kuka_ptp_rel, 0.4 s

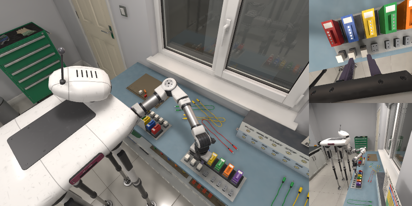R joints 8 106 95 114 78 79 -120, 431 -409 113, 1 -1 -100, -1 -100 1, 36. Torso joints 592. Base. Camera 6 -587 1127, 43 51 -75, 67 -73 -10

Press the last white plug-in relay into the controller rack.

PTP_REL {A1 -16.03, A2 1.78, A3 -4.07, A4 9.93, A5 -1.65, A6 0.19, A7 5.66}
